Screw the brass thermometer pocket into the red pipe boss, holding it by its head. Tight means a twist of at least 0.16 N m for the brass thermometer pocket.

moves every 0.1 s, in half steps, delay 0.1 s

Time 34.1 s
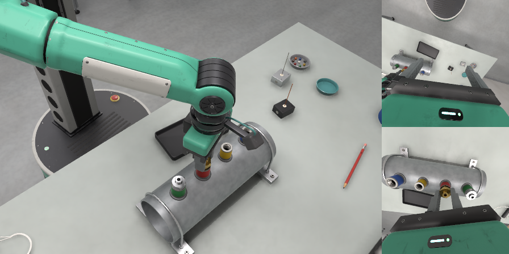C551 R512657351500600500435500424026e421579363 L506588448500600500563500578110e540548533

R500498500499614502500e511490511
R500498500500612500500
R498498499497612501500
R498498499497614501500
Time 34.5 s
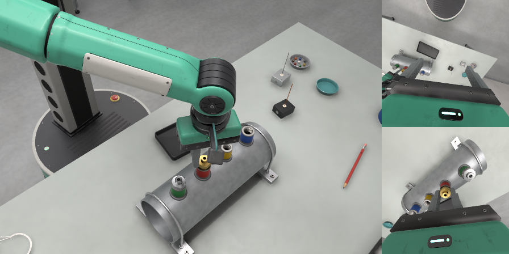C551 R512657351500600500401500487026e422577364 L506588448500600500563500578110e540548533

R498498499500614500500
R497498501500612500500e514488509
R497498501499614502500
R497498501499606502500
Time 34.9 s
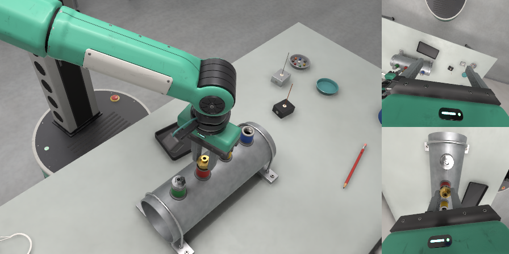C551 R512657351500600500424500565026e423574365 L506588448500600500563500578110e540548533

R497498501499566502500
R497498501500526500500
hold
hold
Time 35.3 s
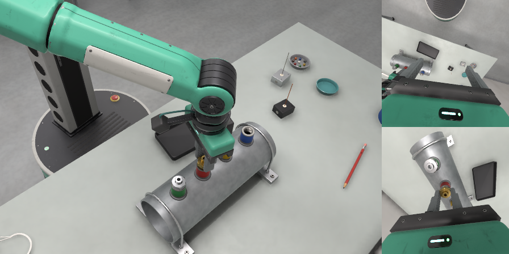C551 R512658351500600500456500590026e424572366 L506588448500600500563500578110e540548533

R497498501500500500514
hold
hold
hold
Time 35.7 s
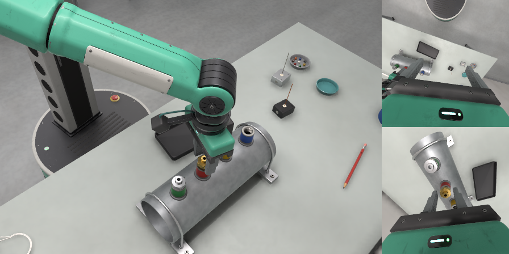C551 R512658351500600500456500590040e424572366 L506588448500600500563500578110e540548533

R497498501500492500500
R497498501500452500500
R497498501500410500500
R499498502500390500500
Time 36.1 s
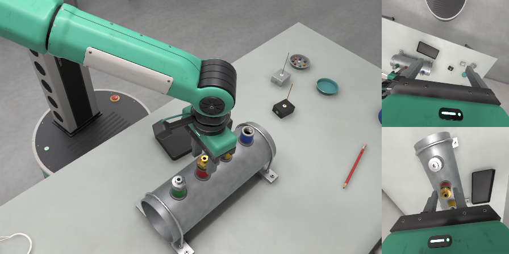C551 R512658350500600500428500570040e423574365 L506588448500600500563500578110e540548533

R499498502500390500500
R499498504500388500500
R497496501501386498500
R497498501500386500500e504512501
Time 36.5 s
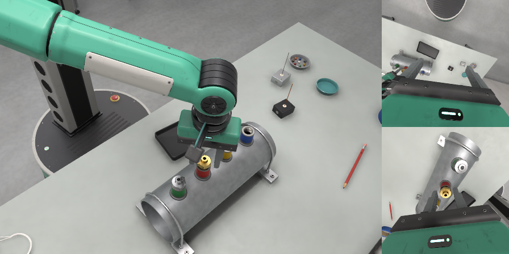C551 R512657351500600500400500494040e422577364 L506588448500600500563500578110e540548533

R497498501500388500500
R499498504500388500500
R497498501501388498500
R499498502501388498500
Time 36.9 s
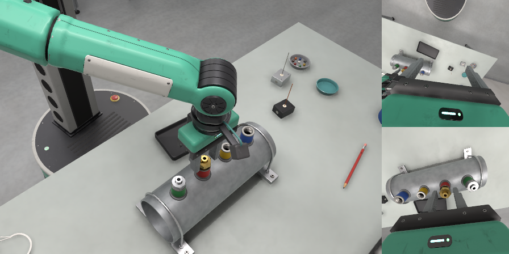C551 R512658351500600500437500422040e421579363 L506588448500600500563500578110e540548533

R497498501500386500500
R497498503500388500500
R499498502500388500500e507510503
R499498502500386500500
